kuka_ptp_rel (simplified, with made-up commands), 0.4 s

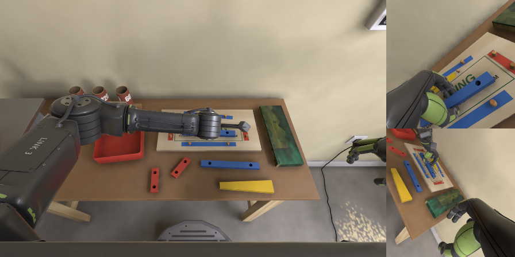R joints 86 122 -96 129 104 -48 -31, 265 -420 966, 1 -1 -100, 86 50 1, 50, tips 15 14 124, 24 79 125, 6 79 125, -10 40 66, -22 39 60. L joints 68 8 -101 90 29 -76 93, 474 -60 806, 1 0 -100, -100 5 -1, 22, tips 15 -29 124, 24 -66 125, 6 -66 125, -10 -40 66, -21 -39 60. Torso joints 440. Base. Head 0 56. Camera 92 -3 1397, 56 0 -83, 0 -100 0

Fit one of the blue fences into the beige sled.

L: PTP_REL {A1 0.57, A2 0.18, A3 0.52, A4 0.85, A5 0.57, A6 -0.79, A7 -0.25}
L: GRIP(2.7)
L: SET_thumb({thumb_x 1.1, thumb_y -11.8, thumb_z -2.7})
L: SET_index({index_x -0.6, index_y 7.2, index_z -1.0})
L: SET_middle({middle_x 0.0, middle_y 6.0, middle_z -1.6})
L: SET_ring({ring_x 0.1, ring_y 0.2, ring_z -4.0})
L: SET_little({little_x 0.8, little_y -0.5, little_z -3.0})
